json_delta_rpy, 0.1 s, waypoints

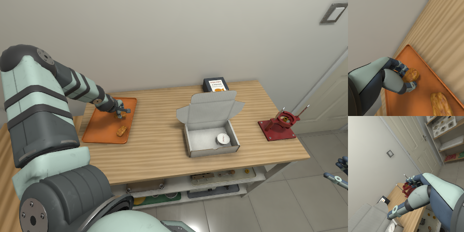R 477 -230 285, 46 88 -9, 87 -47 -16, 81, tips 13 -10 103, 18 89 104, 3 90 105, -11 90 102. L 417 553 50, -6 -1 -100, -81 -58 6, 28, tips 14 -20 104, 18 -61 105, 3 -60 105, -11 -59 102. Base. Head 32 52. Camera 118 42 703, 52 33 -79, 54 -84 0

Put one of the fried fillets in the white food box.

{"right": {"position": {"x": -0.1, "y": -0.5, "z": -0.2}, "rotation": {"roll": 0.0, "pitch": 0.1, "yaw": 0.0}}, "left": {"position": {"x": 2.6, "y": -66.6, "z": 42.0}, "rotation": {"roll": 1.2, "pitch": 0.6, "yaw": -7.6}, "grip": 0.16, "thumb": {"thumb_x": -0.3, "thumb_y": -10.5, "thumb_z": -2.5}, "index": {"index_x": -0.2, "index_y": 4.7, "index_z": -0.5}, "middle": {"middle_x": 0.2, "middle_y": 5.2, "middle_z": -1.5}, "ring": {"ring_x": -0.3, "ring_y": 0.6, "ring_z": -0.1}}, "base": {"forward": -0.2, "left": 0.2, "turn_left": -0.1}, "head": {"pan": -0.8, "tilt": -0.2}}
